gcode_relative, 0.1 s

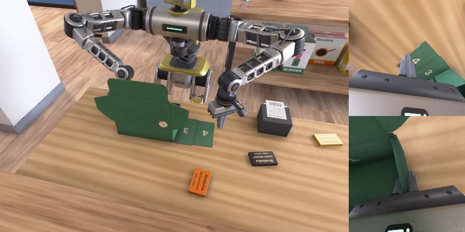R 463 -122 22, 42 4 -91, 10 -99 0, 9. L 412 291 70, 0 -1 -100, 62 -78 0, 0. Base. Camera 1070 308 711, -69 -22 -68, -31 95 0

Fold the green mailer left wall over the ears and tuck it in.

T1 G91 G1 X0.0 Y0.0 Z0.0 A0.0 B0.0 C0.0 S8.1
T2 G91 G1 X0.2 Y0.3 Z-1.5 A0.2 B0.2 C-10.5 S0.0
